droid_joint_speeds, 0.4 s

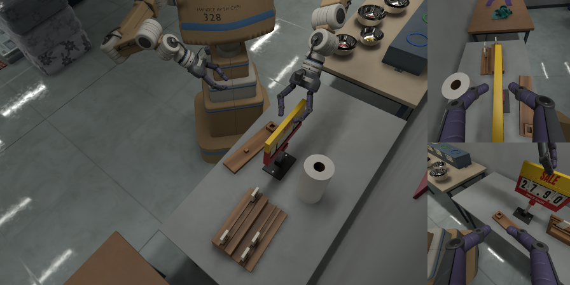R joints 82 35 -55 108 -71 4 170, 434 -54 932, 17 74 -65, 98 -18 5, 27, tips 0 -22 146, 0 22 147. L joints 122 22 -125 73 -27 18 -156, 640 133 952, 53 -47 -71, -69 -72 -3, 35, tips 0 26 146, 0 -26 146. Torso joints 364. Base. Camera 1207 -85 1706, -55 -3 -83, 9 99 -10

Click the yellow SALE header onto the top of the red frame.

[0.00, 0.00, 0.00, 0.00, 0.00, 0.00, 0.00, 0.78, 0.000, 0.000, 0.000, 0.000, 0.000, 0.000, 0.36, 0.25, 0.08, 0.77, -0.17, -0.29, 0.28, 0.45, 0.000, 0.037, 0.000, 0.000, -0.035, 0.000, -0.001, 0.000, 0.000, 0.000]
